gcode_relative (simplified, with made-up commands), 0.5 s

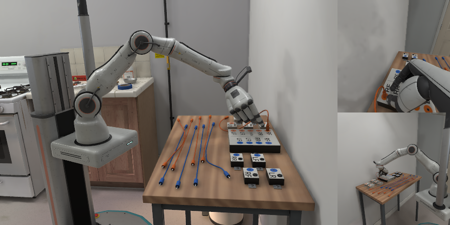R 745 334 935, 55 17 -82, 34 -94 3, 3, tips 22 49 176, 23 83 177, 9 63 90, -14 60 80, -31 59 73. Base. Camera 1008 -889 1347, -49 83 -28, 87 50 -6

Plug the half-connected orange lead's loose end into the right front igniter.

G91 G1 X-46.8 Y-13.7 Z45.9 A8.4 B9.5 C-10.9 S5.5
M100 (middle) -0.8 -0.4 8.2
M100 (ring) 0.2 -0.4 7.5
M100 (little) 0.0 -0.3 5.8
